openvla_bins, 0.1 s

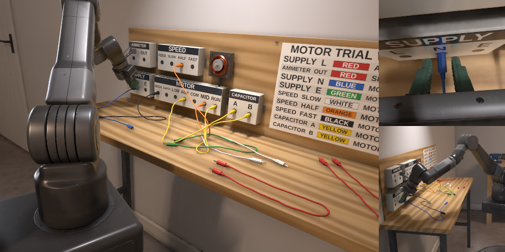R -264 -190 1280, 30 63 71, 79 24 -56, 27. Base. Camera 1187, 5 -94 -34

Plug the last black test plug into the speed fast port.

125 124 120 128 120 126 56 128 128 128
